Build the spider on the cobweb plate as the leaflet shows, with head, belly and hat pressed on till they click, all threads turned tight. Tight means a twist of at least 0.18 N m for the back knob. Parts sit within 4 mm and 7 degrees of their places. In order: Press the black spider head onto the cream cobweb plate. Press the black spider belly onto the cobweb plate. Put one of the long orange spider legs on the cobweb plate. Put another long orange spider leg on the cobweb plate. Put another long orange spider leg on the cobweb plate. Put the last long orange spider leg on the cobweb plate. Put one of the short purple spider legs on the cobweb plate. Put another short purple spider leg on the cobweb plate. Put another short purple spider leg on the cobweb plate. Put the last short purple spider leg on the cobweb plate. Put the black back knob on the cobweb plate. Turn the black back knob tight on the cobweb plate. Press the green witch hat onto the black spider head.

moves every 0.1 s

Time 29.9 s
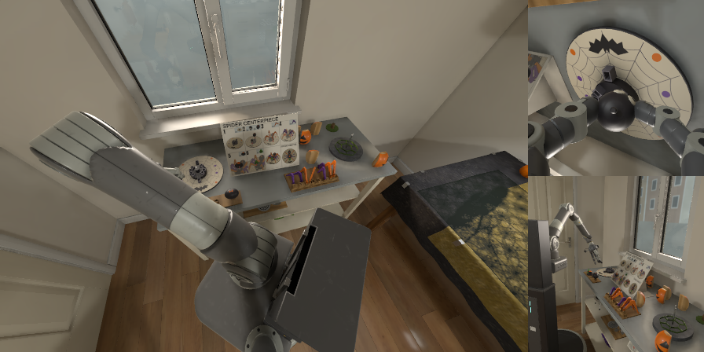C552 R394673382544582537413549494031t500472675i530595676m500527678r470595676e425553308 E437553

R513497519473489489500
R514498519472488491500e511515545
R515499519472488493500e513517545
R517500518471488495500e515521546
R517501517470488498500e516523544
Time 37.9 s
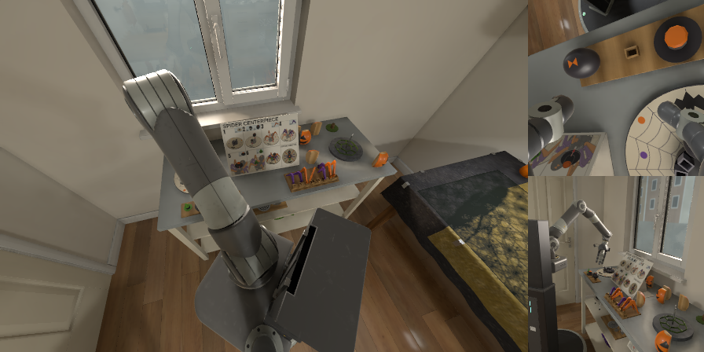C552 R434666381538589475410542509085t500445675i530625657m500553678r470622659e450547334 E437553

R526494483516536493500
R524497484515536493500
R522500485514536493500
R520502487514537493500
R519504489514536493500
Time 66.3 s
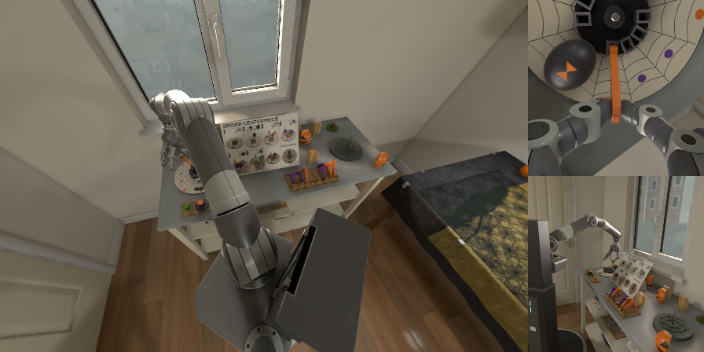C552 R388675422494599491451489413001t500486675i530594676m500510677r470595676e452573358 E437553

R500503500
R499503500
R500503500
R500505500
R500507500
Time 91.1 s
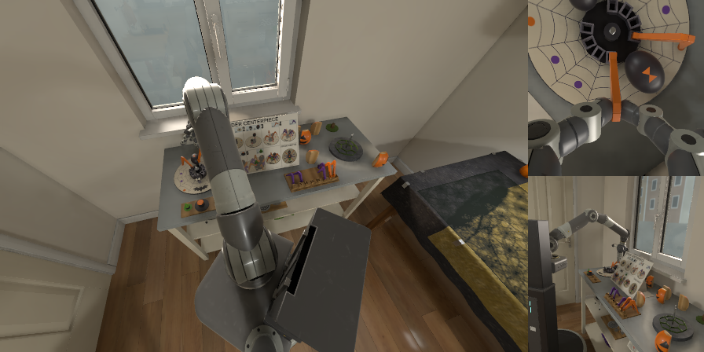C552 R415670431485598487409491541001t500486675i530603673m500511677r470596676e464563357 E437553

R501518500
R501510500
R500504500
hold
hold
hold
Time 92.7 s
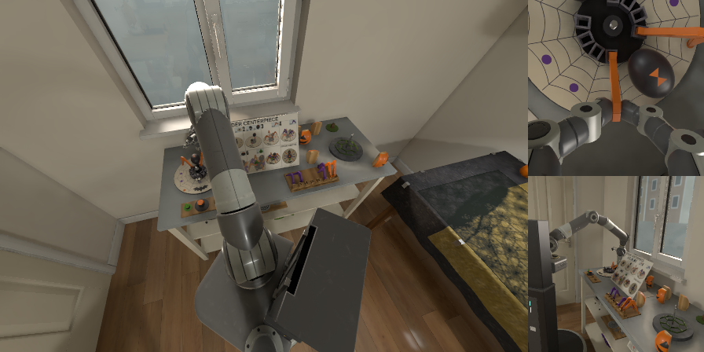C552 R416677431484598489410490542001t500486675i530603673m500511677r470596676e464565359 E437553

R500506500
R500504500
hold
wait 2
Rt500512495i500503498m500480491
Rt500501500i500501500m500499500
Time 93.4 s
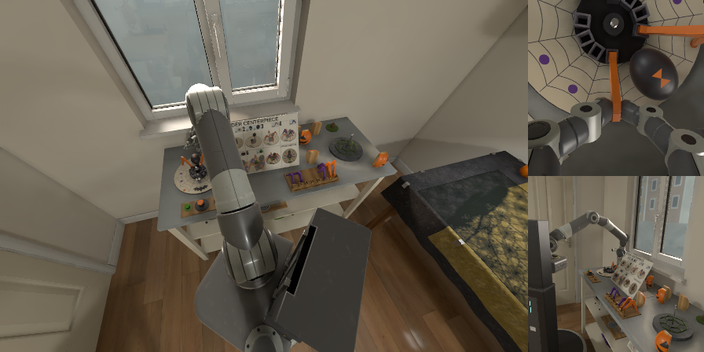C552 R416679431484598489410490542001t500486675i530603674m500511678r470596676e464566359 E437553

Rt500498500m500501500
Rt500497500m500502500
Rt500496499m500503499
Rt500495499i500506496m500505499r500508496
Rt500495500i500513491m500505500r500518490
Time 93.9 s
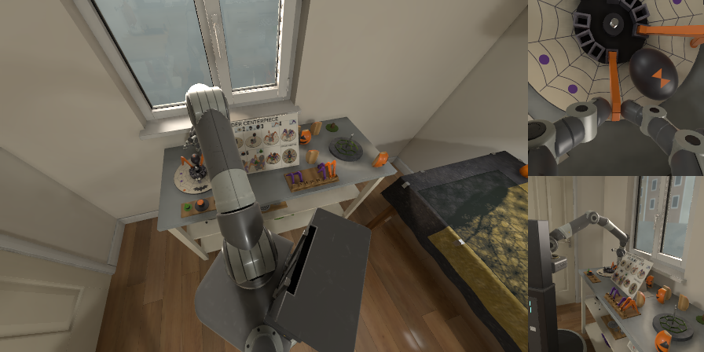C552 R416679431484598489410490542010t500482675i530604673m500515678r470597675e464566359 E437553

Rt500498501i500513491r500520488
Rt500499501i500512491r500518488
Ri500510492r500513490
Ri500508493
Rr500505496
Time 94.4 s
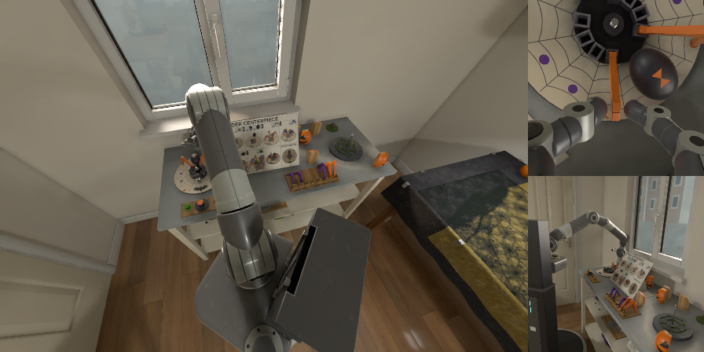C552 R416679431484598489410490542016t500479676i530622659m500518678r470622659e464566359 E437553

hold
R500498499i500503497r500501499
R500492499i500504496
R500482500
R500471500r500503497
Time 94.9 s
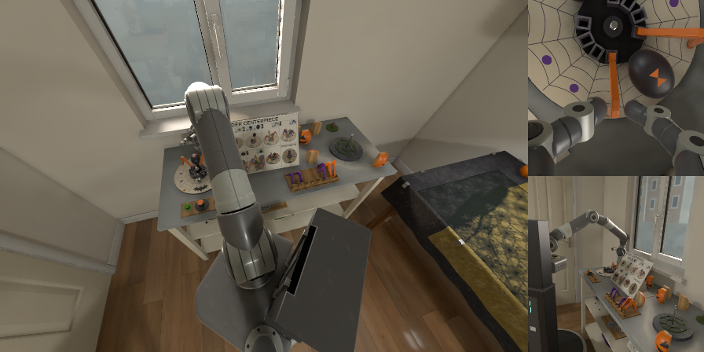C552 R416675431484598489410490542016t500479676i530622660m500518678r470621660e465564358 E437553

R500459500i500503497
R501449500
R505442503499503499500
R513440506499506498500
R524441510499510498500i500503497r500504496
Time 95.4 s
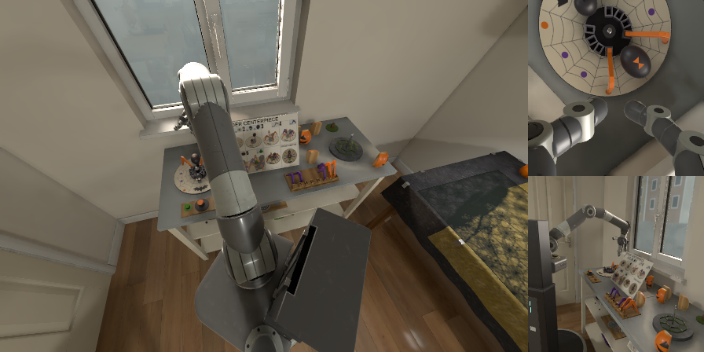C552 R418647433484598490412490546016t500479676i530621661m500518678r470622660e467555351 E437553

R535446514498515497500
R545455517497519496500
R552464518497522496500i500503497
R558474518498524495500
R562482517498525495500i500503497
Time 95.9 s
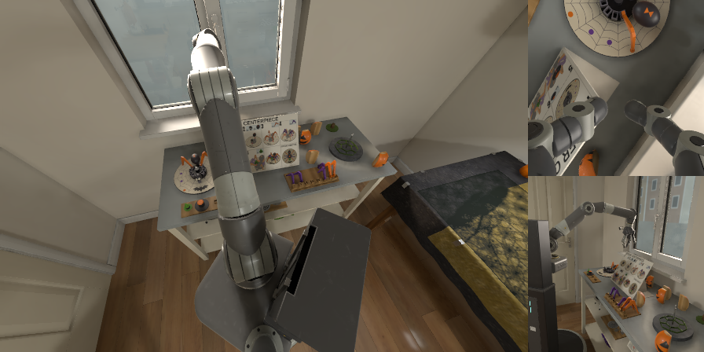C552 R444624442488599493434498575016t500479676i530619662m500518678r470622660e474551351 E437553

R564488515498526495500i500503497
R565494512498527495500i500503497
R566497509498527495500i500503497
R566500507498526495500
R566503505498526495500i500505496
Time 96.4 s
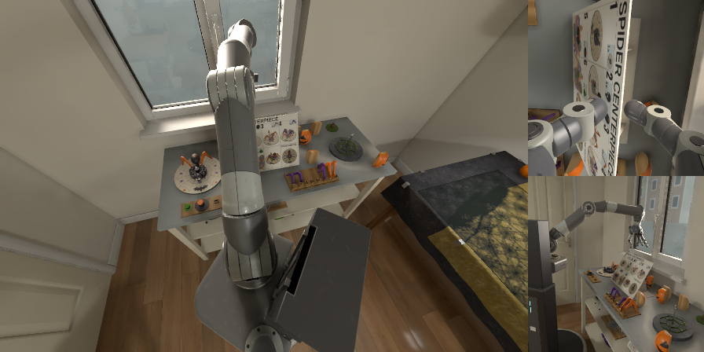C552 R481620448493600494480505598016t500479676i530616665m500518678r470622660e485552354 E437553

R566505502498527495500
R566507499499527494500
R566509496499526494500i500505496
R565512494499526495500i500505496
R565514492499526495500
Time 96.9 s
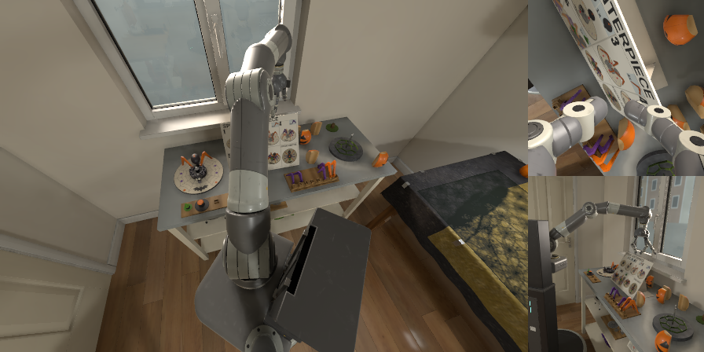C552 R518625447499600493533507594016t500479676i530622659m500518678r470622660e495555356 E437553

R564516489499525495500
R562518487499525495500
R561521485499525495500
R559524483499524495500
R557528481499523495500
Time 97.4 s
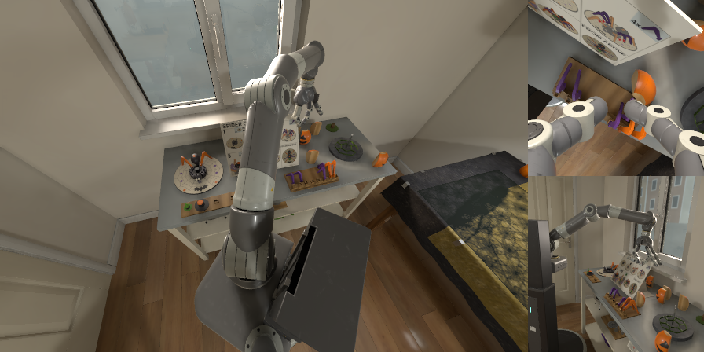C552 R553636440504599489574505567016t500479676i530625657m500518678r470622660e506559359 E437553

R555529480499523495500
R554532479500523495500
R552534477500522495500
R548533477499520495500
R542532479500518496500
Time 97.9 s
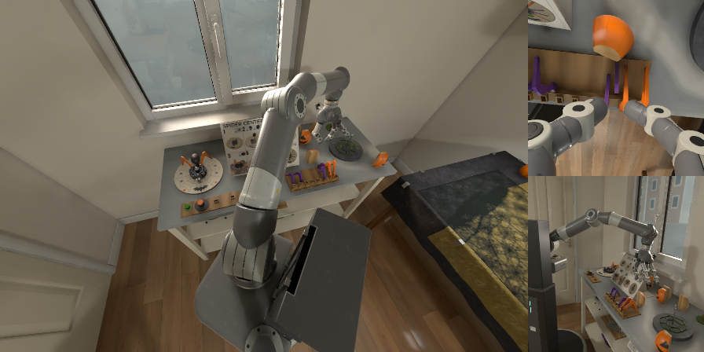C552 R582654428506599485595498530016t500479676i530625657m500518678r470622660e517568362 E437553

R535530481500516496500
R529526482500513496500
R523523486500510497500
R518519489500508498500
R513514492500506498500
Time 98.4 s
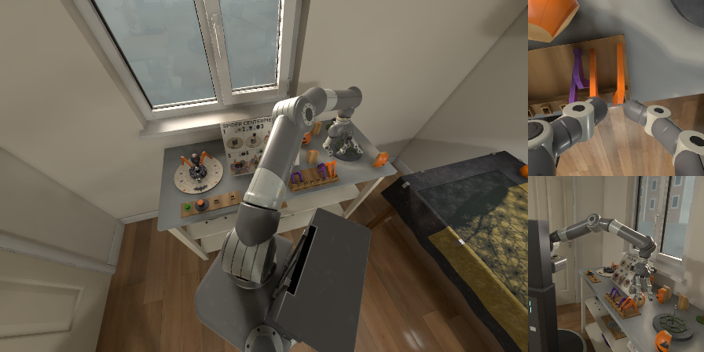C552 R598668419508598483600493506016t500479676i530625657m500518678r470622660e524576364 E437553

R507509495500503499500
R503505497500501499500
hold
hold
hold
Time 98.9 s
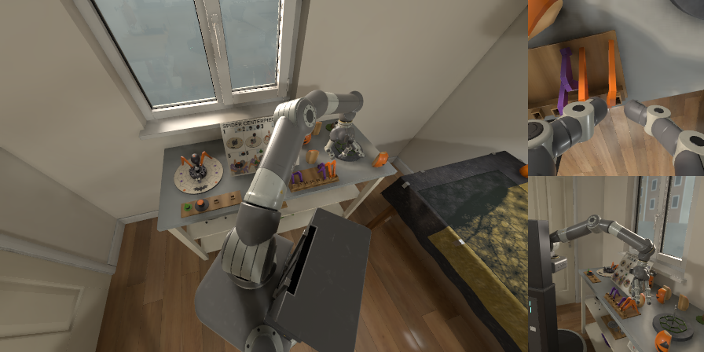C552 R600671417508598482600492503016t500479676i530625657m500518678r470622660e525577364 E437553

hold
R500502499
R500505499
R500508499
R500510498501500500500
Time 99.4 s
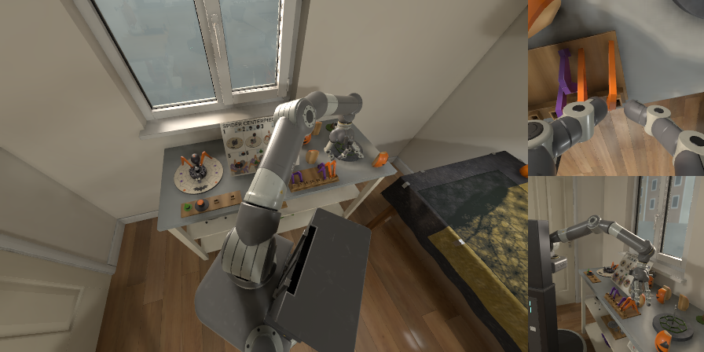C552 R600674417508598482600492503016t500479676i530625657m500518678r470622660e525577364 E437553

R500511498
R500510499
R500509500
R500508500
R500505500
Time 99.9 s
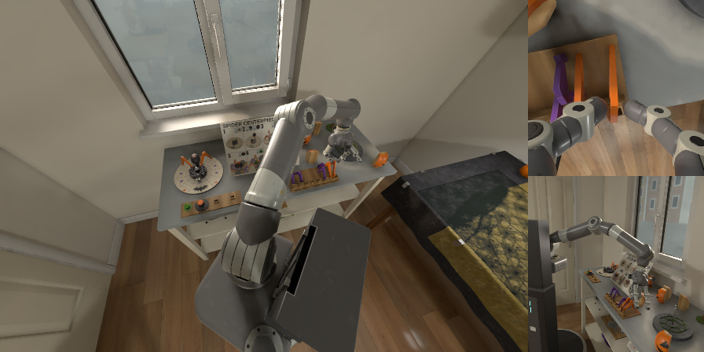C552 R600679417508598483600492503016t500479676i530625657m500518678r470622660e525579365 E437553

R500503500
hold
hold
hold
Rt500505500m500495500r500503497
hold
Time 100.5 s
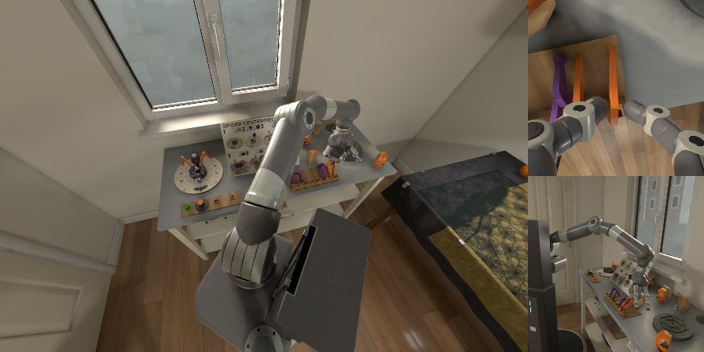C552 R600680417509598483600492503012t500481676i530625657m500517678r470621660e525579365 E437553

Rt500505500m500495500
Rt500505500m500495500
Rt500505500m500495500
Rt500501500m500498500
Rt500509496i500496503m500485493r500502498
Rt500517491i500493506m500472484r500498501
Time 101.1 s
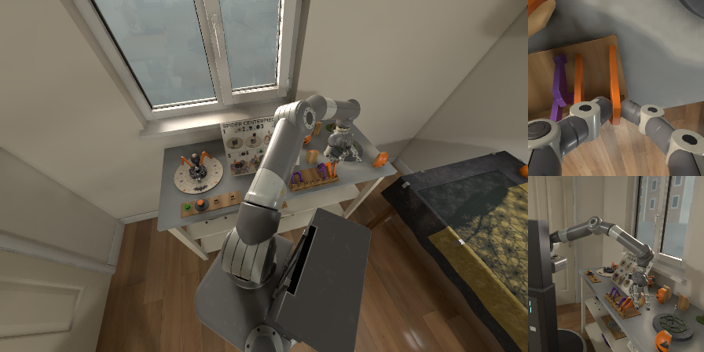C552 R600679417509598483600492503004t500485676i530624658m500512679r470620661e525579365 E437553

Rt500524487i500493506m500463478r500495504
Ri500492506m500465479r500493505
Rt500523488i500492506m500464479r500495504
Ri500492506r500497502
Ri500492505
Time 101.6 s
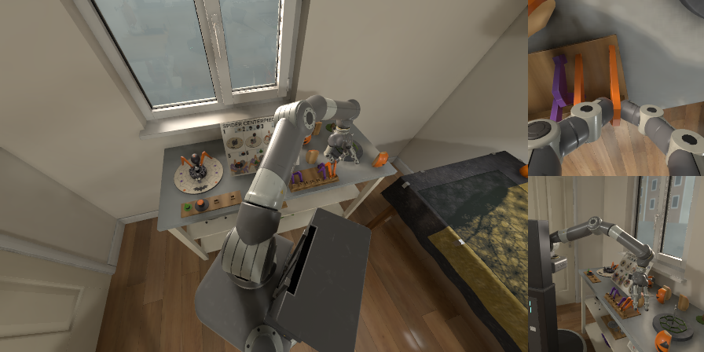C552 R600680417509598483600492503001t500487675i530612667m500511677r470608670e525579365 E437553

Ri500492505r500500499
Ri500492505r500501499
R500497500i500492505
R500492500
R499482499
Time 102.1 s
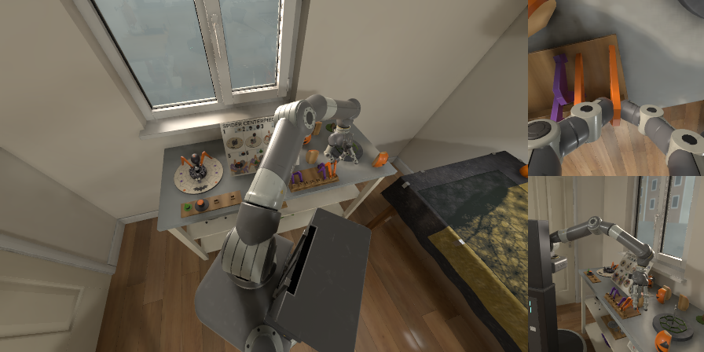C552 R600678417509598483600492503001t500487675i530601674m500511677r470603673e525579365 E437553

R496472499500498500500
R488465498500495500500
R477463496500490501500
R463465494500484501500
R450470492500478501500
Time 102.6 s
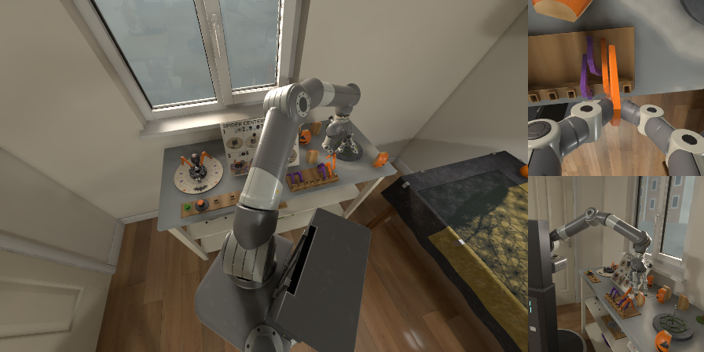C552 R590660415510598486598492518001t500487675i530599675m500511677r470603673e515562359 E437553

R440477492500474501500
R436482491500473501500
R434487491500472501500
R433490492499472501500e474468464
R432491492499473501500
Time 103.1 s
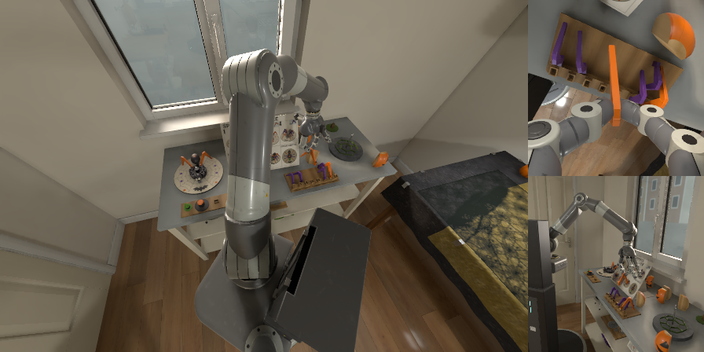C552 R555650411515599494576492565001t500487675i530599675m500511677r470603673e496539340 E437553

R433492493499473501500
R433494493500473501500
R433496493500474501500
R434496492499474501500
R434497492499474501500
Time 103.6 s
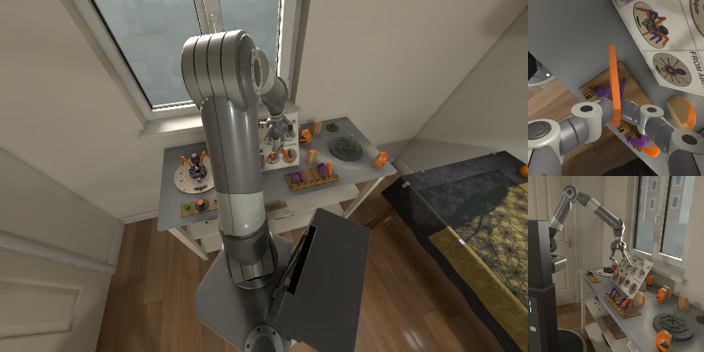C552 R518647407515599503533493594001t500487675i530599675m500511677r470603673e487529322 E437553

R433498493500475501500
R433498493500475501500
R434498492500476500500
R434499492500476500500
R434501492500476501500
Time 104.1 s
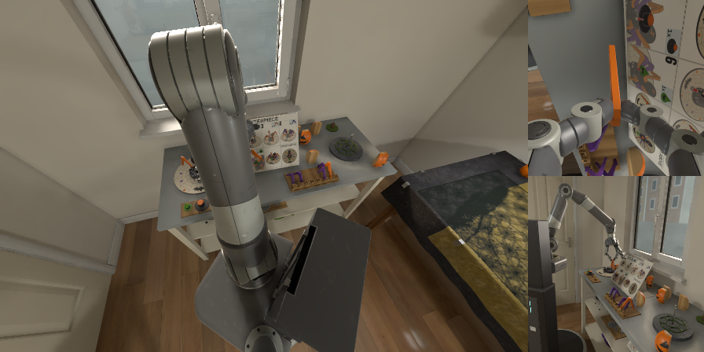C552 R480646402513599510485492599001t500487675i530599675m500511677r470603673e481525313 E437553

R433502492501476501500
R434503491501476500500
R434504490501476500500
R435507491501477500500
R435509490501477500500
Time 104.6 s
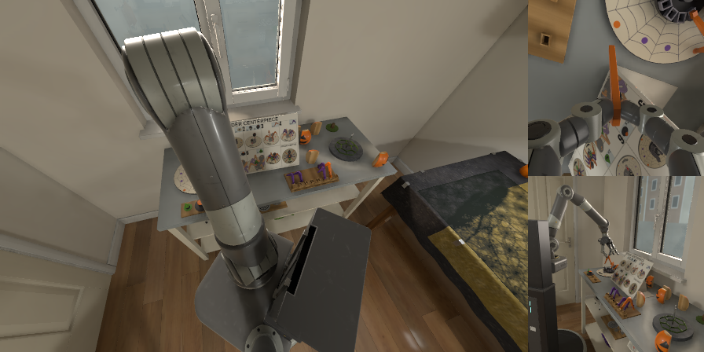C552 R443648397507598516442491581001t500487675i530599675m500511677r470603673e474526312 E437553

R435512490500478501500
R437514490501478501500
R441518490501479500500
R448521490501482500500
R456524492501485501500
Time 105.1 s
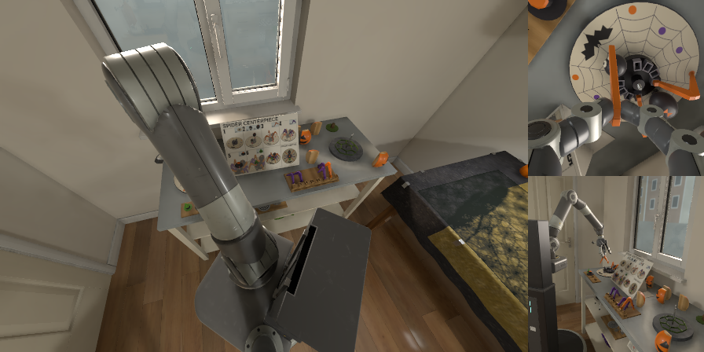C552 R409658391501598518415491551001t500487675i530599675m500511677r470603673e461532317 E437553

R466526494501488501500
R478527496501492501500
R487525498501496501500
R495520499501498501500
R499514500
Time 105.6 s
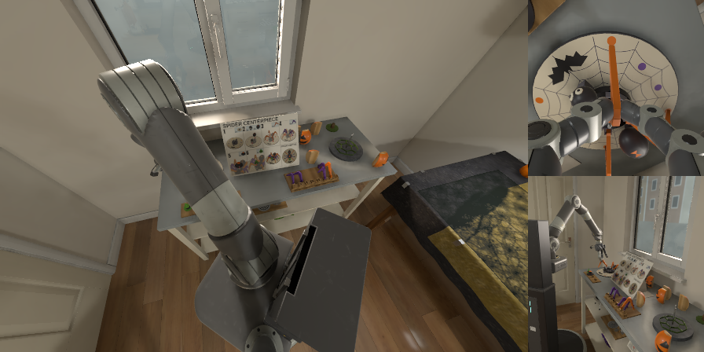C552 R397671389498598520408491538001t500487675i530599675m500511677r470603673e452539323 E437553

R500507500
R500502500
hold
hold
R500502500
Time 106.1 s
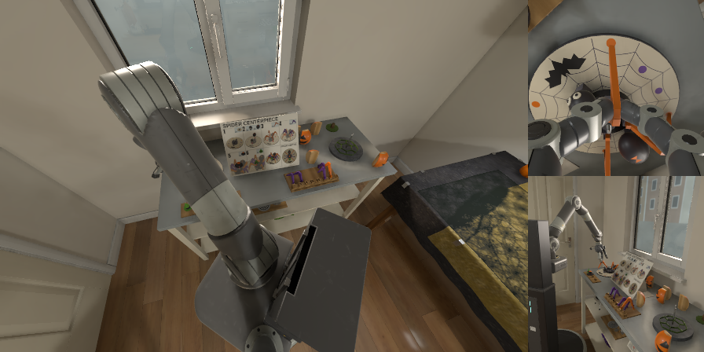C552 R397673389497598520408490538001t500487675i530599675m500511677r470603673e451540323 E437553

R500503500501500501500
R500504500
R500503500
R501503499
R501503500
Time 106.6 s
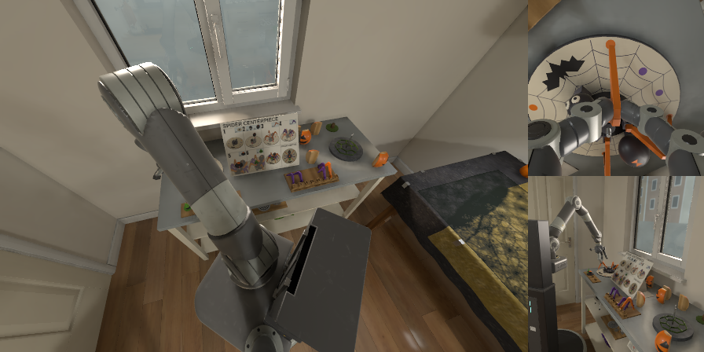C552 R397675389497598521408489538001t500487675i530599675m500511677r470603673e451540324 E437553

R500503500
R500504500
R500506500
R500507500
R500506500
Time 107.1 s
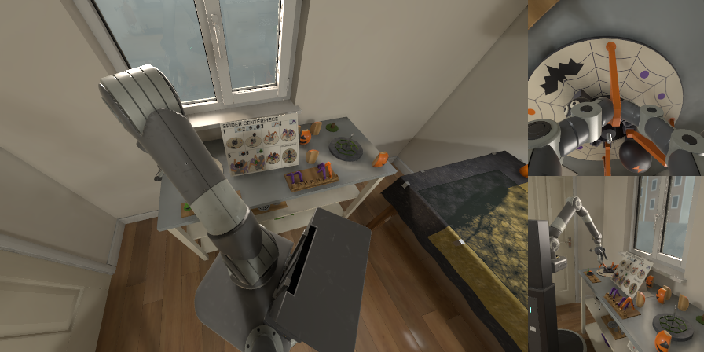C552 R397678389497598521408489538001t500487675i530599675m500511677r470603673e449541325 E437553

R500504500
R500502499
hold
hold
Rt500517492m500472485r500504498
Rt500506498m500490496r500501499
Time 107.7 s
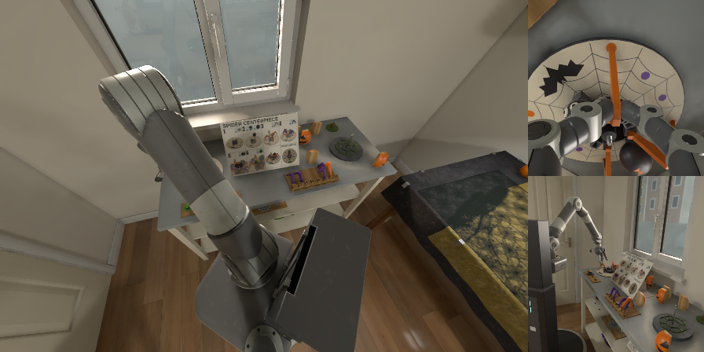C552 R397679389497598521408489538001t500487675i530599675m500511677r470603673e449542325 E437553

Rt500499500m500501500r500501500
Rt500498500m500502500r500499501
R500501500t500497500m500503500r500496503
Rt500496500m500503500
Rt500494500i500512492m500504500r500510493
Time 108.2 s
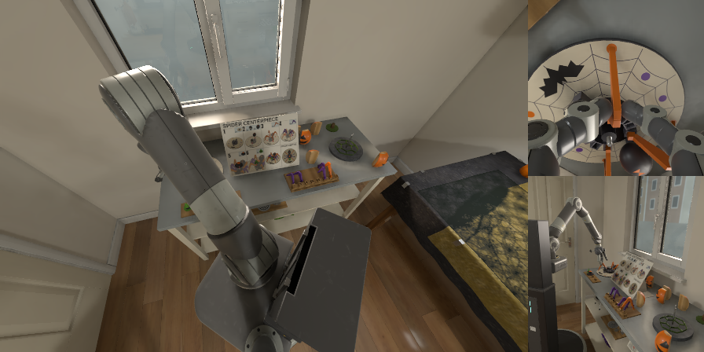C552 R397679389497598521408489538007t500484675i530599675m500515678r470603673e449542325 E437553

Rt500496500i500515491r500510493
Ri500516490r500518487
Ri500514489r500512491
Ri500508493m500501500r500511492
Rr500515488
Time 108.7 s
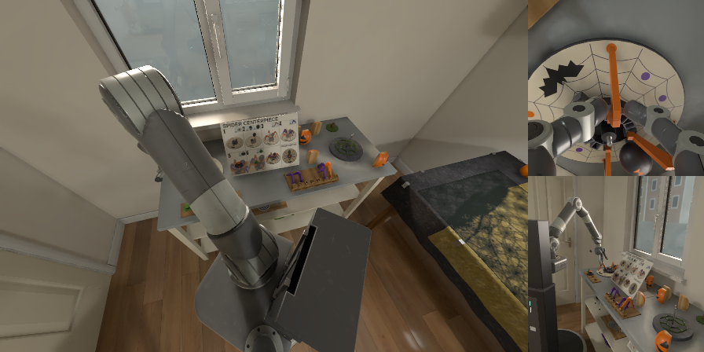C552 R397679389497598521408489538015t500480675i530617663m500518678r470613667e449542325 E437553

Ri500503497r500512490
hold
hold
R500495500i500506495
R501488500i500506495
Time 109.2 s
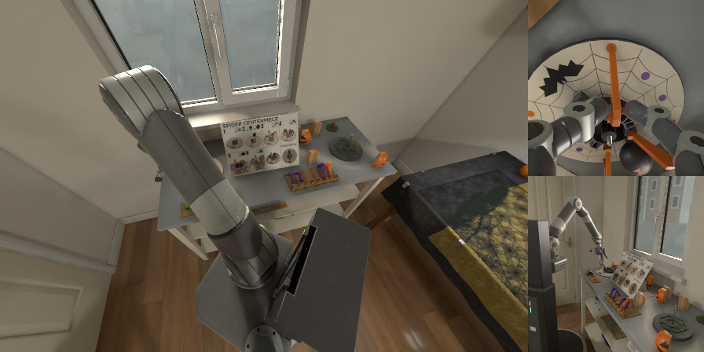C552 R397678389497598521408489538016t500480675i530615665m500519678r470623659e449542325 E437553

R506481500500502500500
R513477501500504500500i500505496
R525474504500508501500i500505496
R537473506499512501500i500505496
R549473507498516501500i500505496
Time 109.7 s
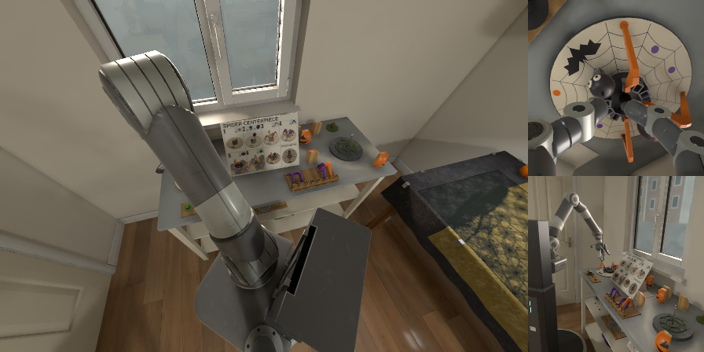C552 R408665391498598521414488549016t500480675i530621660m500519678r470623659e459534319 E437553

R556474507498520502500
R560476508499521502500
R562479508499521501500
R563484508498522501500
R563487508498523501500
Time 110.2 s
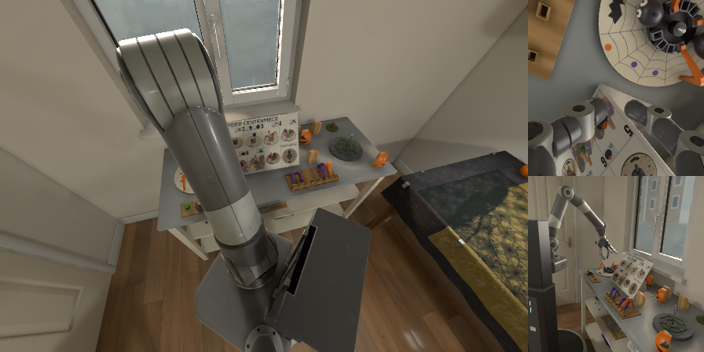C552 R442653395502598519440486579016t500480675i530624657m500519678r470623659e474526311 E437553

R564490507499523501500
R565493507499522501500
R565497507499523501500
R565500508499523501500
R565502507499523501500
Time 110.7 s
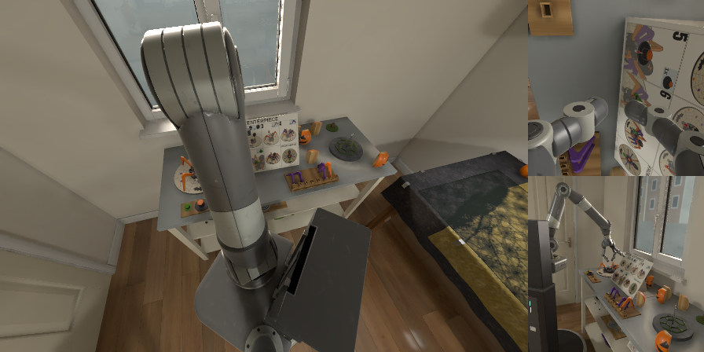C552 R478650399506599515481486597016t500480675i530625657m500519678r470623659e483524309 E437553

R565504507499523501500
R565506507500524501500e512503516
R565507507500524501500e513505518
R565508507500524502500e511508521
R565509507500524502500
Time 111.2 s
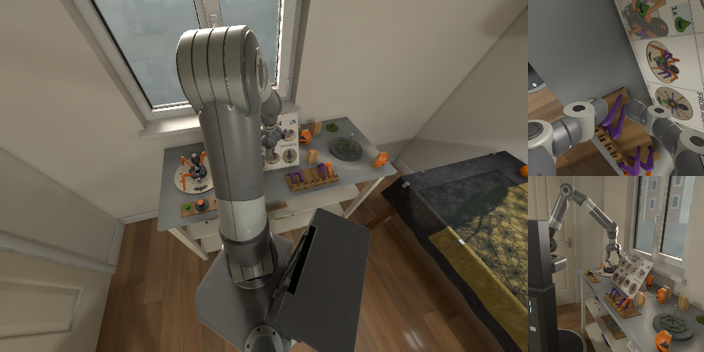C552 R514654403508599511527488595016t500480675i530625657m500519678r470623659e489527318 E437553

R565510507500523501500
R565511507500524501500
R564512507501524501500
R564513507501524501500
R563513507501524501500
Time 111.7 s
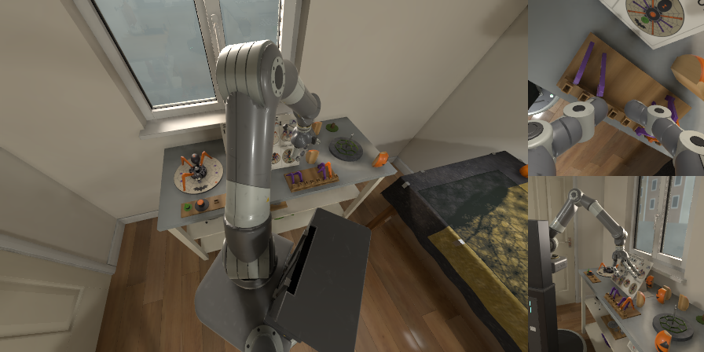C552 R551660407508599506568490572016t500480675i530625657m500519678r470623659e498536336 E437553

R561514507501523501500
R556513506501521500500
R549512506501519500500
R542511505501516500500
R536511504501513500500
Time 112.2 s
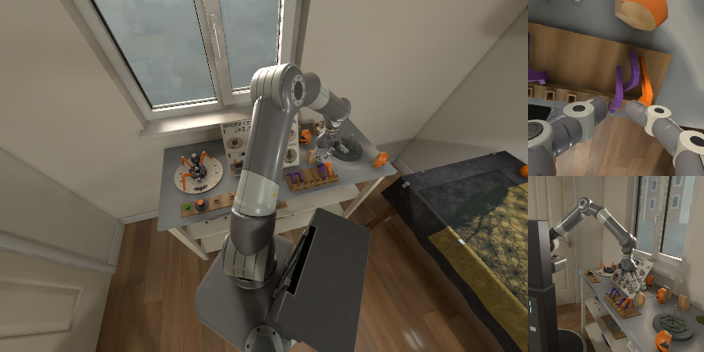C552 R580667410508600503591491541016t500480675i530625657m500519678r470623659e511550350 E437553

R528509504501511500500
R521507503501508500500
R514505502501505500500
R508503500501503500500
R503501500
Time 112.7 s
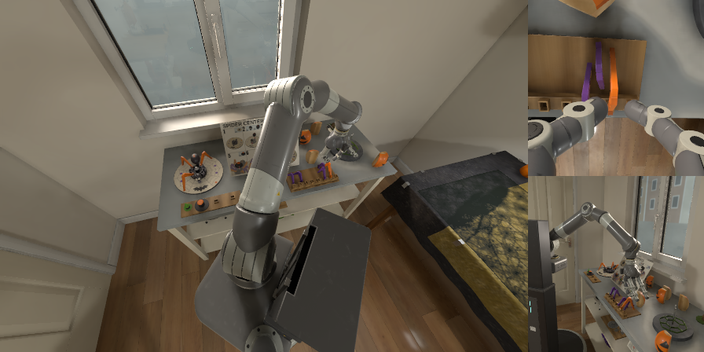C552 R591671412507600502596492527016t500480675i530625657m500519678r470623659e518557354 E437553

R500500500500501499500
hold
R500500500500500500500
hold
hold
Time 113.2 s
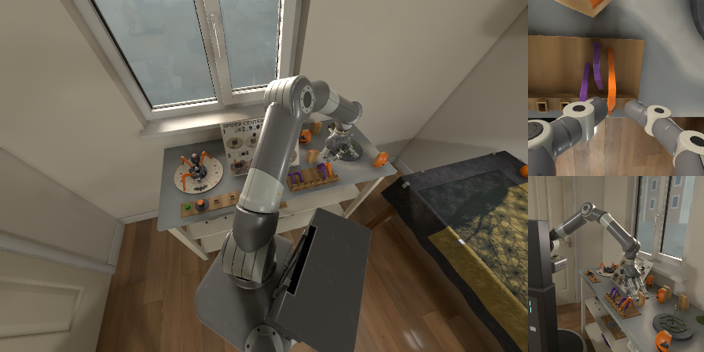C552 R591671412508600503596492526016t500480675i530625657m500519678r470623659e517557355 E437553

R499502500
R499505501500499500500
R500509501
R501510500
R501510500
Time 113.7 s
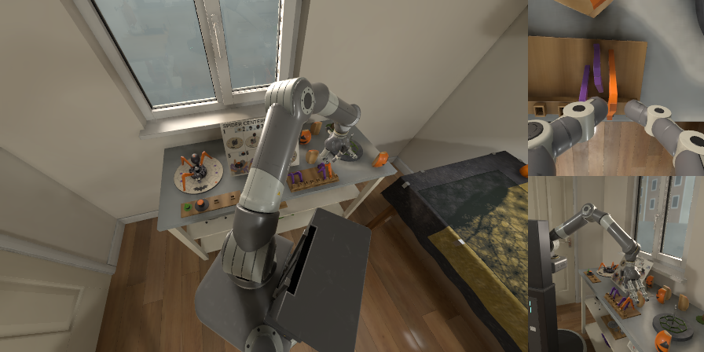C552 R591675412508600502596492527016t500480675i530625657m500519678r470623659e518559355 E437553

R500510500
R499510500
R500508500
R500505500
R500503500
